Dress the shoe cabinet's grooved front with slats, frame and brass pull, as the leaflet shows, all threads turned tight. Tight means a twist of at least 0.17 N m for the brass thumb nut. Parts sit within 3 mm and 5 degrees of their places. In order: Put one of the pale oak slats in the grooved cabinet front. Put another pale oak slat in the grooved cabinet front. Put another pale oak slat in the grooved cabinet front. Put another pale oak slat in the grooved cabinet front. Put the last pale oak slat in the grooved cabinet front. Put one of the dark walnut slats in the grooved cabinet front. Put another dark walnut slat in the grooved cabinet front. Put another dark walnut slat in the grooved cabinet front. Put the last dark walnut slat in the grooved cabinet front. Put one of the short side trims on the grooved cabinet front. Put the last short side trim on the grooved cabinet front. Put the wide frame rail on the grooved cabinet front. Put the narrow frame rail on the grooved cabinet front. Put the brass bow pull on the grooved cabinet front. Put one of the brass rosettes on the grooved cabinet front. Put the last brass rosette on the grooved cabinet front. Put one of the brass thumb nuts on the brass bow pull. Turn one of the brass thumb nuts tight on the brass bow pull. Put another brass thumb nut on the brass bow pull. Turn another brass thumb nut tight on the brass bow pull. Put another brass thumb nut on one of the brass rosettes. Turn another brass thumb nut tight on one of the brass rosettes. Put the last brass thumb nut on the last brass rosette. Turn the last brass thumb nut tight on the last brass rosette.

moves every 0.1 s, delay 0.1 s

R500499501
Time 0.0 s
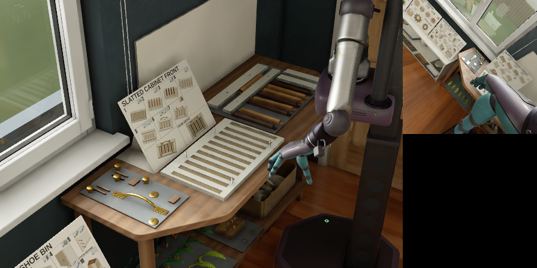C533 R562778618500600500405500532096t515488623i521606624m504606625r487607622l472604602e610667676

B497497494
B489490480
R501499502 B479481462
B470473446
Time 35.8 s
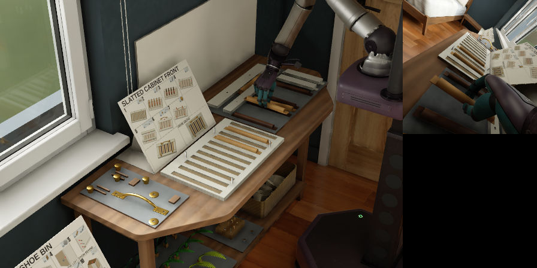C533 R560823802498600497440497420016t515533624i523564625m507564625r490542556l478542551e602692808

R467499442
R467499442499499501500
R467499442500498501500
R467499442
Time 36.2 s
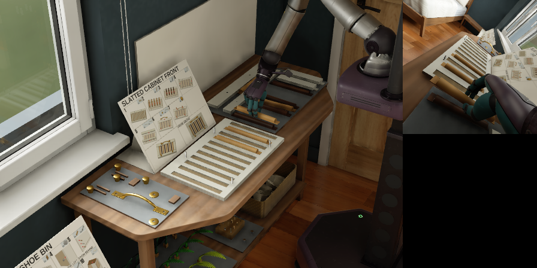C533 R548823782498600497441497420016t515533624i523564625m507564625r490543556l478542551e595692801

R466499441e476505473
R467499442500499500500e477506473
R467499442
R467499442
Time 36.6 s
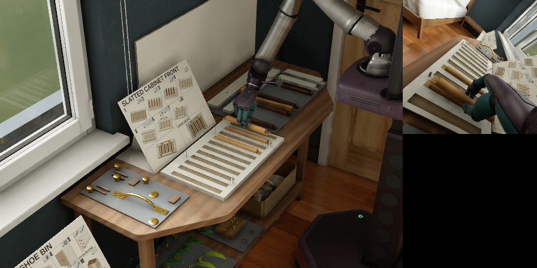C533 R536824763499600497442497419016t515533624i523564625m507564625r490543556l478542551e586693791

R467499442500499501500
R467499443500499501500e478510463
R469504445500498501500e479514464
R472510450
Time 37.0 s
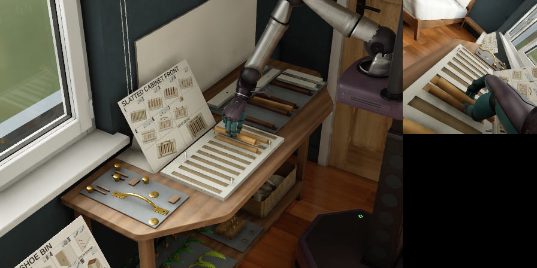C533 R525824743498600497443497418016t515533624i523564625m507564625r490543556l478542551e579696779

R480517464
R489521479
R496516492
hold
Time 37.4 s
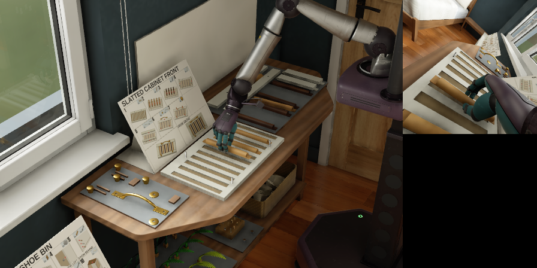C533 R518830732499600498444497417016t515533624i523564625m507564625r490543556l478542551e574703772

R501502499
hold
hold
hold
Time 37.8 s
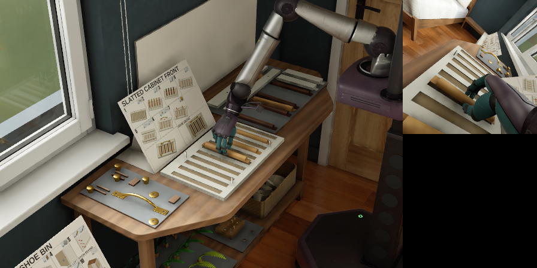C533 R518831731498600497444497417016t515533624i523564625m507564625r490543556l478542551e574704772

hold
R502499501
hold
hold
R501498501
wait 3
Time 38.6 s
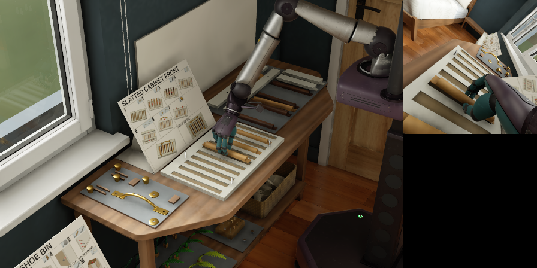C533 R518831732498600497444497417016t515533624i523564625m507564625r490543556l478542551e574704773

R502502500500499500500
R503505500501498501500
R503507500
R502507500
hold
